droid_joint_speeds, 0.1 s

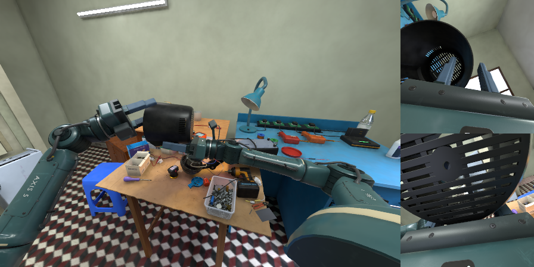R joints 47 67 -51 116 -2 13 -85, 508 -150 358, 56 81 14, 81 -52 -27, 75. L joints 60 3 -31 81 -69 50 11, 518 -114 474, 0 -97 24, -49 21 85, 45. Torso joints 434. Camera 110 -45 575, 79 -44 -42, -49 -87 0

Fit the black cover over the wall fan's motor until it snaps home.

[0.01, 0.00, -0.01, 0.00, 0.00, -0.01, 0.00, 0.41, -0.05, 0.09, 0.04, 0.07, 0.05, 0.05, 0.00, 0.59, 0.000]
